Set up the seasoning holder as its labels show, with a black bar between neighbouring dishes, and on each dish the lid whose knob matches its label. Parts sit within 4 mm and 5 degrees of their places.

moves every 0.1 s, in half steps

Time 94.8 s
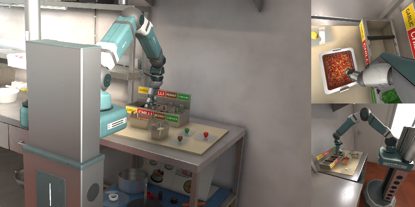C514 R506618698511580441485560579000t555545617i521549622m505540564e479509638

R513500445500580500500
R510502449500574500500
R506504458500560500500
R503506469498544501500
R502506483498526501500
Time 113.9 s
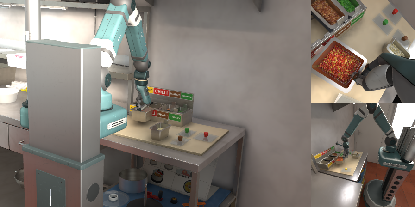C514 R484620693448580530570560461000t538551618i521543618m505540564e469496628

R497466504505508497500
R498460505506510499500
R497458504506510499500
R498460505506510499500
R497464504506508499500
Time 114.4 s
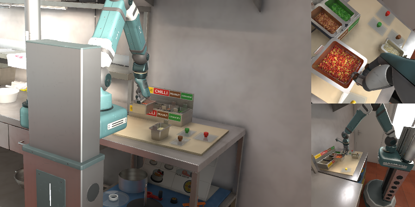C514 R484610694452579538567561458000t538551618i521543618m505540564e466491622

R499472503504506500500
R499482503504504498500
R499490503
R500496500
hold
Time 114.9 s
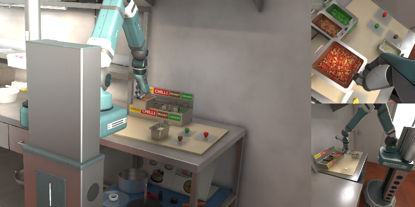C514 R484606695453578541566562457000t538551618i521543618m505540564e465489620

hold
R503498505
R508498514
R515500528
R522500540502502499500
